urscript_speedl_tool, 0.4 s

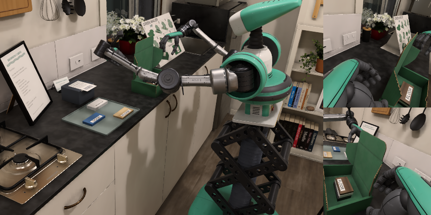R 71 568 1808, -20 86 -47, -89 -36 -28, 40, tips 15 19 124, 21 75 125, 4 75 125, -12 75 122, -27 77 109. L -140 553 1536, 65 68 34, 41 6 -91, 41, tips 15 -19 125, 21 -74 125, 4 -74 125, -12 -75 122, -28 -78 109. Base. Camera 1631, 3 46 89, 100 -6 0

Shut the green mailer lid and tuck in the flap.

speedl(in_tool([-0.027, 0.076, -0.007, 0.25, 0.52, 0.34]), a=5) # right
rq_move(147) # right
set_thumb([0.000, 0.000, 0.000]) # right
set_index([0.000, 0.000, 0.000]) # right
set_middle([0.000, 0.000, 0.000]) # right
set_ring([0.000, 0.000, 0.000]) # right
set_little([0.000, 0.000, 0.000]) # right
speedl(in_tool([-0.001, -0.001, 0.000, 0.00, 0.00, 0.00]), a=5) # left
rq_move(147) # left
set_thumb([0.000, 0.000, 0.000]) # left
set_index([0.000, 0.000, 0.000]) # left
set_middle([0.000, 0.000, 0.000]) # left
set_ring([0.000, 0.000, 0.000]) # left
set_little([0.000, 0.000, 0.000]) # left
set_base([0.000, 0.000, 0.000])
